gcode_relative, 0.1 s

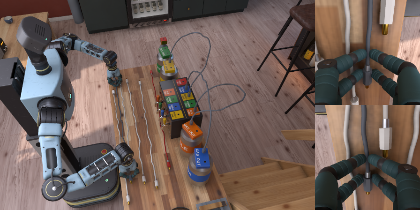R 341 -369 16, 0 2 -100, 100 -1 0, 1, tips 19 -9 129, 19 8 129, -19 13 130, -19 -13 130. L 339 291 15, 0 -1 -100, -100 2 0, 2, tips 18 10 129, 19 -9 129, -19 -13 130, -19 13 130. Base. Camera 399 -929 1206, 11 63 -77, 98 -21 -3

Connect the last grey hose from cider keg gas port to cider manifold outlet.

T1 G91 G1 X-0.1 Y-0.6 Z9.7 A0.0 B0.0 C0.0 S0.0
T2 G91 G1 X0.1 Y-0.6 Z10.0 A0.0 B0.0 C0.0 S0.0
